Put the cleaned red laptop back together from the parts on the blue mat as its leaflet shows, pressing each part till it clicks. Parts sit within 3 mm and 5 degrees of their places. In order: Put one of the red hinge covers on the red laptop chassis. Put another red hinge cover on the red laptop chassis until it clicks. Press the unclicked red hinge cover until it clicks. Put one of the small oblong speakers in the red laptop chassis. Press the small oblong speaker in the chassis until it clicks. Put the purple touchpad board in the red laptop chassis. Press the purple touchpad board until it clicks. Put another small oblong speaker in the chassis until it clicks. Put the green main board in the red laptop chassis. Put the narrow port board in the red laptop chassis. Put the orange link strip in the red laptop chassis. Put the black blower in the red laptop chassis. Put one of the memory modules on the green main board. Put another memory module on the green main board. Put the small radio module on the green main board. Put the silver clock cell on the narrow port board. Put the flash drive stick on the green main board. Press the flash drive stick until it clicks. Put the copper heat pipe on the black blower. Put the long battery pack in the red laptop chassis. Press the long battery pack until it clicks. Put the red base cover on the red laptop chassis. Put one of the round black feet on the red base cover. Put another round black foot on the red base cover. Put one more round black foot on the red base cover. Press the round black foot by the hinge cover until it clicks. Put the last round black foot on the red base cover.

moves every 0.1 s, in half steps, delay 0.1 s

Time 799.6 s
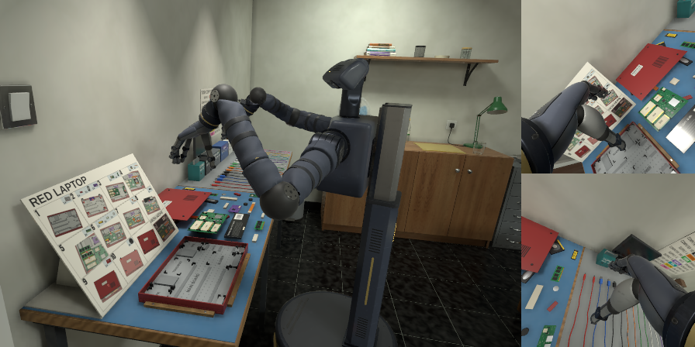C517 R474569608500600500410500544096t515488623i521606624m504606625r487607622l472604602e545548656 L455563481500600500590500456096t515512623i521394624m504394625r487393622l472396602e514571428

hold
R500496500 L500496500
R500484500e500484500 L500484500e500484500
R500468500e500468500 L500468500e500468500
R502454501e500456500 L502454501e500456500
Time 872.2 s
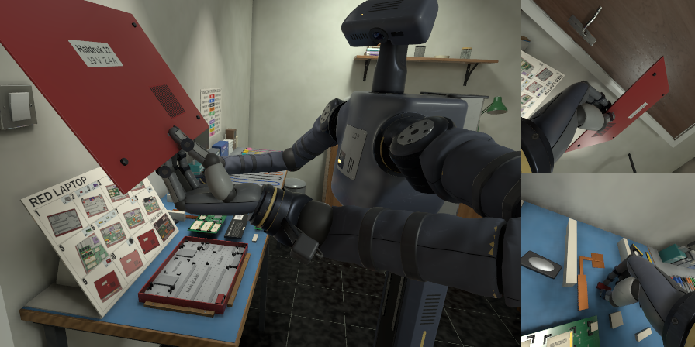C517 R441627537499600499424500565002t515534625i516558625m507545563r490542556l478542551e535577553 L473520346450414509586450505000t515459624i520447624m503449625r488451618l472447608e577530297

hold
Rt501510497i501491497r500501499
Rt500503499i500497499r500501500
Rt500499500i500501500r500499500 Lt500461476i499521489m502516490r501502499
Rt500498500i500502500r500499500
Rt500497500i500503500
Rt500496500i499504500 Lm501515491
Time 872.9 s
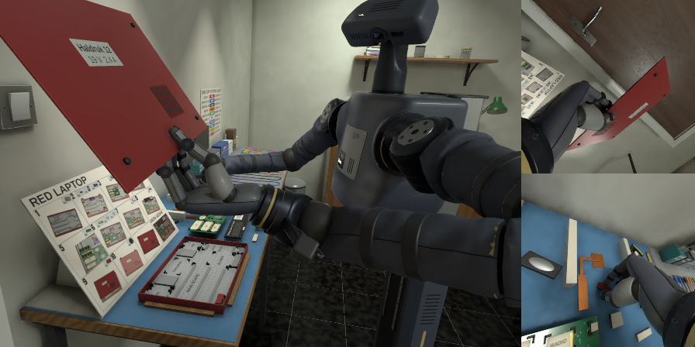C517 R441627537499600499424500565005t515532625i516560625m507545563r490542556l478542551e535577553 L473520346450414509586450505000t515459624i522447624m504449625r488451618l472447608e577530297

Rt500496500i499504500m500498503r500498503l500498504
Rm500499503r500499506l500499503
Rt501497500m500499507l501498505 Lm500513492
Rr500500503l500500503
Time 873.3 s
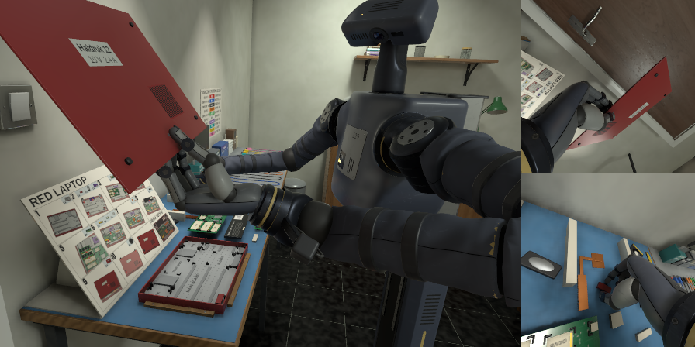C517 R441627537499600499424500565010t515529624i515564625m507544567r491540561l478540555e535577553 L473520346450414509586450505000t515459624i522447624m505449625r488451618l472447608e577530297

R500498500r500500502l500500503
R500490500m499500502r500500502l500500502
R500482500t500501500m499500502
R500486500m500500502r500500502l500500501
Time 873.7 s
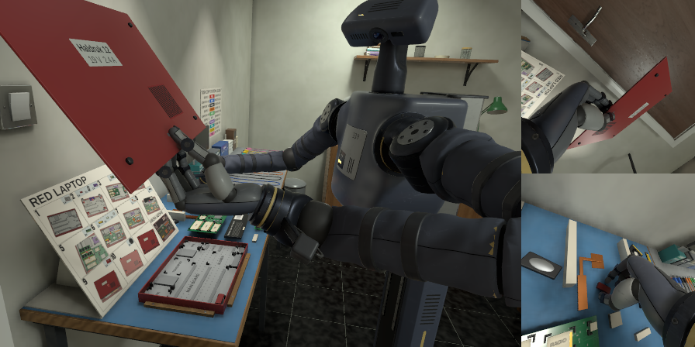C517 R441625537499600499424500565011t516528624i515564625m506543571r491540564l478540558e535577554 L473520346450414509586450505000t515459624i522447624m505449625r488451618l472447608e577530297

Rm500500502r499500502l500500501
Rm500500502
Rt499501500m500500502r500500501
R502498501t500498500i500502500l501499501
R502484501t500498500
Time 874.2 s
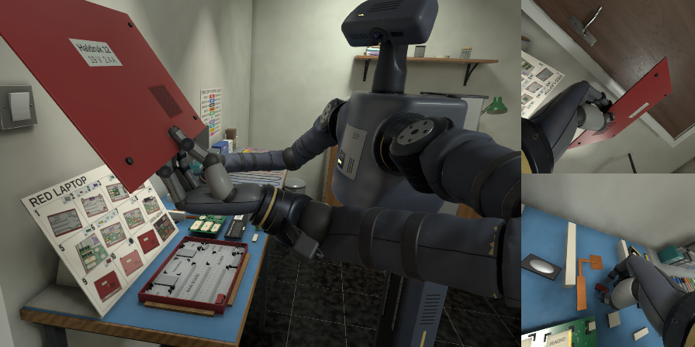C517 R441624537499600499424500565010t515529624i515565625m506543574r490540566l478540559e535576554 L473520346450414509586450505000t515459624i522447624m505449625r488451618l472447608e577530297

R500472500e496486509
R500470500 Lt500461476i498520490r500503498
R500478500
R500488500
